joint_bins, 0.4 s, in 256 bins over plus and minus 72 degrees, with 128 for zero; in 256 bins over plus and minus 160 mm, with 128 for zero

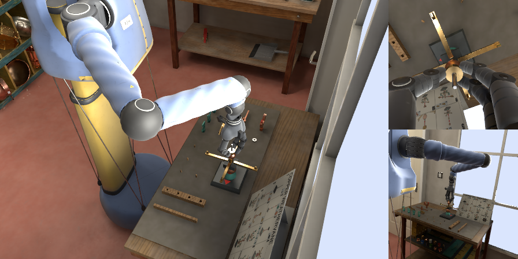R joints 89 47 -106 111 -74 -7 96, 679 -254 213, 0 2 -100, 53 85 2, 20, tips 0 -23 176, 15 20 178, -15 18 178. Torso joints 907. Base. Camera 887 -1278 1413, -24 65 -72, 95 32 -3

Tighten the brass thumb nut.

122 129 134 128 126 123 199 8 128 128 128 128 128 128 128 128 128 137 128 128 128
